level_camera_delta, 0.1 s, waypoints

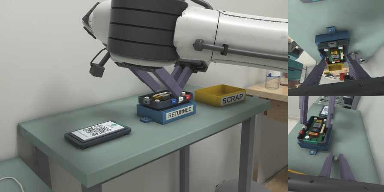R 66 237 879, -54 71 -46, -65 0 76, 22. L 51 184 756, 55 69 47, -65 0 76, 73. Base. Camera 257, -1 26 97, 100 3 0

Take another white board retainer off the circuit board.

R501453494501499500500 L500509499498499502500 B500500501
